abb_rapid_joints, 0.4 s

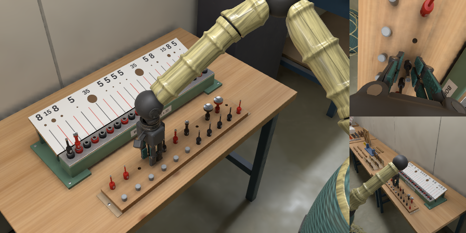R joints 127 21 41 106 -59 -53 -17, 716 -62 45, 0 1 -100, 97 -24 0, 30. Torso joints 520. Base. Camera 220 600 1043, 37 -61 -70, -85 -53 0
MoveAbsJ [127.3,21.2,41.2,105.6,-58.6,-53.4,-17.4], vmax, fine, tool0;
g_MoveTo 29.6;
Set_torso [520.0];
Set_base [0.0,0.0,0.0];

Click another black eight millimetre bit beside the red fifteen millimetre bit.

MoveAbsJ [127.1,21.2,41.1,105.6,-58.7,-53.3,-17.4], vmax, fine, tool0;
g_MoveTo 0.0;
